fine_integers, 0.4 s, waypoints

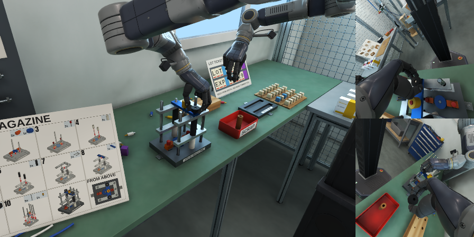R 407 -249 254, -1 0 -100, -24 97 1, 22, tips 15 29 124, 25 67 125, 5 64 125, -10 43 56, -22 42 50. L 383 -2 199, 0 0 -100, 88 48 0, 21, tips 21 -29 124, 23 -65 125, 5 -64 124, -10 -43 56, -22 -42 51. Base. Camera -126 557 608, 62 -58 -52, -66 -75 5
40727,-24917,25371,3820,-31122,-75,2205,1452,2853,12397,2465,6669,12535,542,6447,12459,-991,4314,5556,-2185,4164,5043,38252,-246,19884,15980,27047,-79,2080,2133,-2869,12356,2318,-6527,12487,515,-6369,12443,-1043,-4320,5559,-2210,-4180,5076,0,0,0

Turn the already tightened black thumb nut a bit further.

40769,-24997,25377,3688,-31177,-95,663,1685,4560,11889,2270,5568,12233,621,5683,12139,-1023,4254,5582,-2069,3990,5188,38129,-218,19876,16062,27028,0,2822,2212,-2400,12391,2332,-6956,12503,577,-6783,12483,-1066,-4293,5556,-2128,-4075,5171,-8,-7,-1
